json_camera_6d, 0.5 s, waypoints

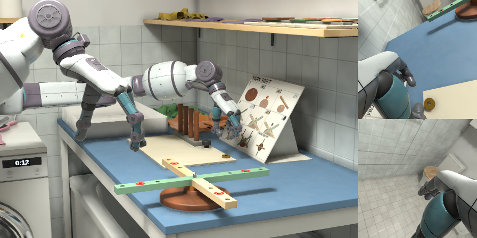R -140 34 1193, 2 98 19, 87 8 -49, 119, tips 21 -14 152, 30 130 154, 6 130 155. L 170 67 2128, 1 98 19, -63 -14 76, 24, tips 24 -27 133, 25 -89 135, 9 -54 93. Camera 547, -1 -98 -19
{"right": {"position": [-0.140, 0.034, 1.193], "rotation": [0.498, -0.174, 0.850, 0.867, 0.082, -0.491], "gripper": 0.119, "thumb": [0.021, -0.014, 0.152], "index": [0.030, 0.130, 0.154], "middle": [0.006, 0.130, 0.155]}, "left": {"position": [0.170, 0.067, 2.128], "rotation": [-0.777, 0.126, -0.616, -0.629, -0.139, 0.765], "gripper": 0.024, "thumb": [0.024, -0.027, 0.133], "index": [0.025, -0.089, 0.135], "middle": [0.009, -0.054, 0.093]}}

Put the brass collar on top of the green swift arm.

{"right": {"position": [-0.140, 0.035, 1.193], "rotation": [0.498, -0.173, 0.850, 0.867, 0.083, -0.491], "gripper": 0.119, "thumb": [0.021, -0.014, 0.152], "index": [0.030, 0.130, 0.154], "middle": [0.006, 0.130, 0.155]}, "left": {"position": [0.176, 0.141, 2.140], "rotation": [-0.772, 0.135, -0.621, -0.636, -0.136, 0.760], "gripper": 0.024, "thumb": [0.024, -0.028, 0.133], "index": [0.025, -0.089, 0.135], "middle": [0.008, -0.054, 0.094]}}
